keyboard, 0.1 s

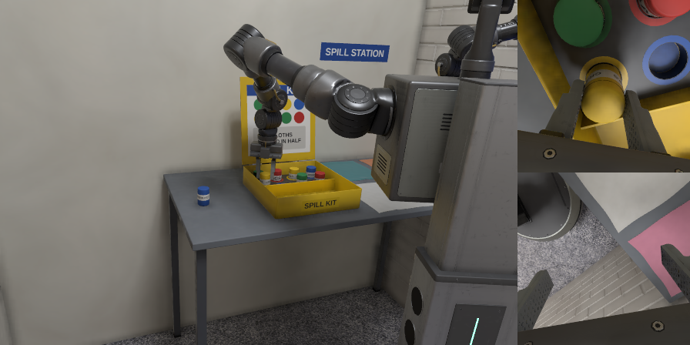R 608 260 1242, 0 100 0, 11 0 99, 110. L 44 468 1312, 0 100 0, 99 0 -16, 39. Base. Camera 1340, 1 33 94, 100 -4 0

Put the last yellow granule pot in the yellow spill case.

L> f4 x3
